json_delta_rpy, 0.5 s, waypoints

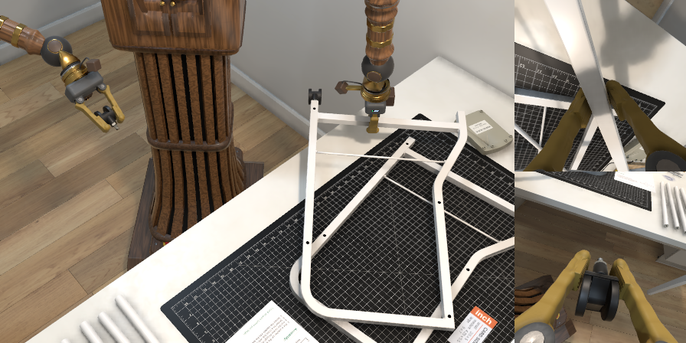R 332 -127 903, 55 65 -53, 76 -65 -1, 26. L 239 509 843, -13 12 -98, -99 4 13, 16. Camera 1299 252 1878, -65 -2 -76, -5 100 1

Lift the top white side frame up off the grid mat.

{"right": {"position": {"x": -0.2, "y": 0.3, "z": 0.4}, "rotation": {"roll": 0.0, "pitch": 0.0, "yaw": 0.1}, "grip": 0.00}, "left": {"position": {"x": 19.3, "y": -56.6, "z": 69.8}, "rotation": {"roll": 0.3, "pitch": 7.7, "yaw": 7.4}, "grip": 0.00}}
